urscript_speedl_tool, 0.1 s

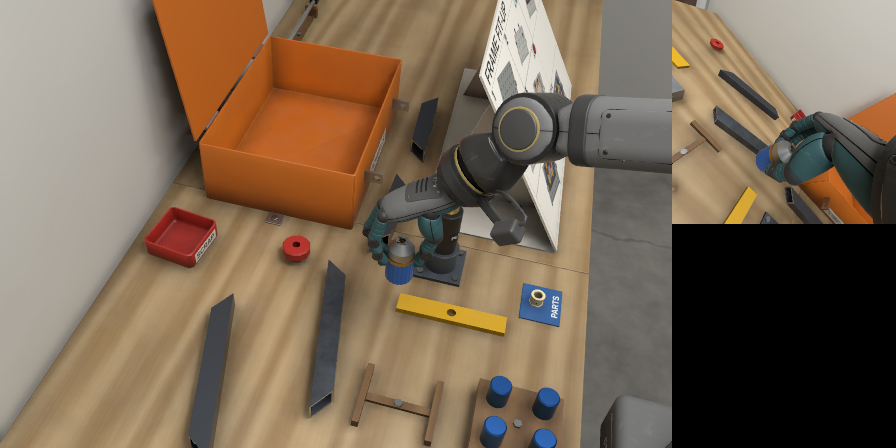R 88 595 536, 0 100 0, -98 0 22, 24, tips 13 22 105, 20 59 105, 5 58 106. Base. Camera 1608, 2 71 70, 100 -3 0

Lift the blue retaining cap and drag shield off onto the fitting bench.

speedl(in_tool([0.001, -0.003, 0.221, 0.00, 0.00, 0.00]), a=5)
rq_move(226)
set_thumb([0.000, 0.000, 0.000])
set_index([0.000, 0.000, 0.000])
set_middle([0.000, 0.000, 0.000])
set_base([0.000, 0.000, 0.00])
